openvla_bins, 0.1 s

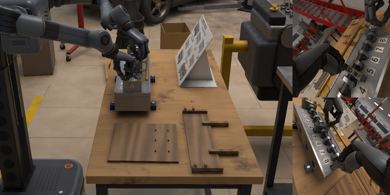R -92 -91 1695, 5 88 47, 83 -30 46, 3, tips 17 38 122, 24 57 124, 6 58 124, -13 41 57. L -34 -189 1880, 6 91 41, -85 -17 50, 4, tips 17 -38 123, 25 -59 124, 6 -59 125, -13 -41 58. Base. Camera 865, 0 -89 -45

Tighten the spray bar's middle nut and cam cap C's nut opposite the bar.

128 128 128 129 144 136 0 128 127 128 128 128 128 128 129 129 128 129 128 128 128 128 128 144 136 0 128 128 128 128 128 128 128 128 128 128 127 127 128 128 128
